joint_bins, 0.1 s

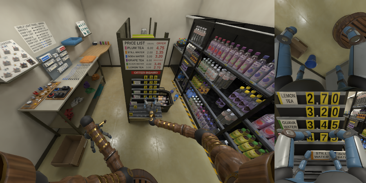R joints 42 46 -115 76 -57 -57 -105, 848 -151 141, 100 0 -7, -5 -71 -70, 97, tips 0 -55 178, 53 0 178, 3 62 179, -62 -3 179. L joints 101 -25 -65 121 -24 -108 44, 445 355 98, 0 0 -100, 0 -100 0, 195, tips 0 110 179, 110 0 179, 0 -110 179, -110 0 179. Torso joints 544. Base. Head 0 43. Camera 119 -1 973, 73 0 -68, 0 -100 0

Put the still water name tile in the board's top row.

128 128 128 128 128 128 128 106 128 128 128 128 128 128 128 128 128 128 128 128 128 128 128 128 128 128 128 255 128 128 128 128 128 128 128 128 128 128 128 128 128 128 128 128 128 128
